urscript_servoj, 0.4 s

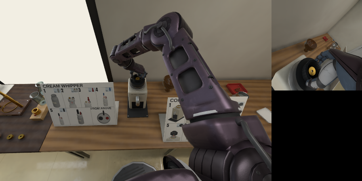R joints 106 16 -143 73 100 -81 145, 556 -217 274, 1 0 -100, -13 -99 0, 50, tips 13 6 104, 20 69 105, 5 69 105, -9 36 47, -18 35 43. Torso joints 763. Base. Head -22 51. Camera 121 -29 738, 58 -23 -78, -37 -93 0
servoj([1.8565, 0.2770, -2.4941, 1.2712, 1.7455, -1.4160, 2.5329])
rq_move(96)
set_thumb([0.013, 0.006, 0.104])
set_index([0.020, 0.069, 0.105])
set_middle([0.005, 0.069, 0.105])
set_ring([-0.009, 0.036, 0.047])
set_little([-0.018, 0.035, 0.043])
set_torso([0.763])
set_base([0.000, 0.000, 0.0000])
set_head([-0.3813, 0.8938])

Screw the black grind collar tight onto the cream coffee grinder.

servoj([1.8797, 0.2976, -2.5016, 1.3538, 1.6729, -1.3615, 2.4930])
rq_move(83)
set_thumb([0.013, 0.003, 0.104])
set_index([0.020, 0.073, 0.105])
set_middle([0.005, 0.072, 0.105])
set_base([0.000, 0.000, -0.0005])
